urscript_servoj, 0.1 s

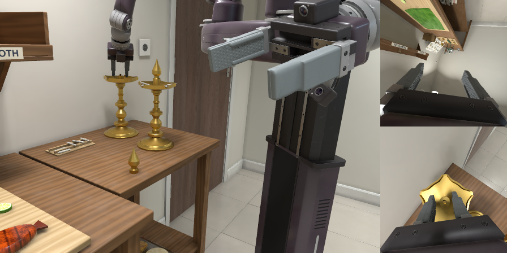R joints 42 36 34 92 -96 22 -36, 333 -551 259, -1 -49 -87, -100 6 -2, 40. L joints 84 26 43 122 -73 -75 -3, 294 428 376, 94 13 -31, -18 98 -12, 94. Torso joints 927. Base. Camera 447 713 403, -31 -91 -28, -95 30 5
servoj([0.7404, 0.6299, 0.5879, 1.6077, -1.6737, 0.3856, -0.6362]) # right
rq_move(145) # right
servoj([1.4644, 0.4462, 0.7557, 2.1314, -1.2722, -1.3091, -0.0601]) # left
rq_move(0) # left
set_torso([0.927])
set_base([0.000, 0.000, 0.0000])

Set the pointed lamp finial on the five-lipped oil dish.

servoj([0.6923, 0.5386, 0.5403, 1.7331, -1.6111, 0.3617, -0.7273]) # right
servoj([1.4638, 0.4465, 0.7551, 2.1308, -1.2720, -1.3087, -0.0589]) # left
set_base([0.000, 0.000, -0.0004])
